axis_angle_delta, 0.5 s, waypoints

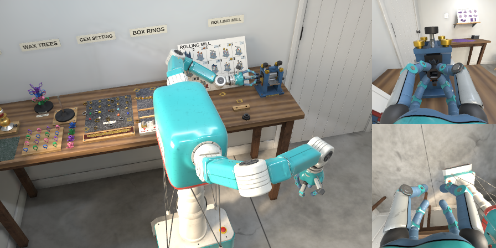R 349 -432 221, 0 1 -100, -54 84 1, 35, tips 0 -25 123, 24 0 123, 0 24 123, -24 0 123. L 524 447 117, 100 -8 0, -6 -74 67, 20, tips 0 16 122, 16 0 123, 0 -18 123, -17 0 123. Base. Camera -222 -1069 1252, 15 73 -67, 97 -25 -5

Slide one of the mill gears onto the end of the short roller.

right gripper: 3.5; index: -0.1 0.0 0.0; middle: 0.0 0.0 0.0; ring: 0.1 0.0 0.0
left position: 1.1 0.0 0.0; rotation: -0.97 -0.04 0.24 2.1; gripper: 0.6; thumb: -0.1 -1.9 -1.2; index: -2.3 -0.9 -1.4; middle: -0.4 3.2 -2.3; ring: 3.0 -0.8 -1.9
base: 0.0 0.0 0.0
